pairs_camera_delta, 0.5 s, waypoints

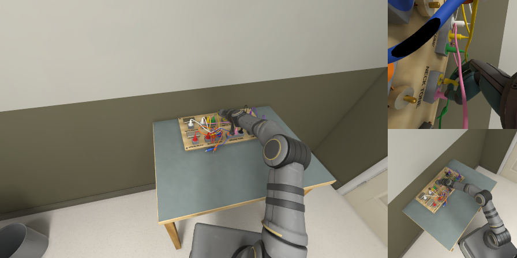R 186 -77 916, 39 4 92, -81 -46 37, 1, tips 14 29 90, 15 49 92, 5 38 53. Base. Camera 654, 0 -70 -71

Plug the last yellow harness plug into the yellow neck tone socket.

position x=+1 y=+11 z=+10 rotation rx=+0.0 ry=+0.4 rz=-0.4 grip=-1 thumb thumb_x=+4 thumb_y=+18 thumb_z=-10 index index_x=+4 index_y=-18 index_z=-12 middle middle_x=+0 middle_y=+0 middle_z=+0 | base forward=+0 left=+0 turn_left=+0.0
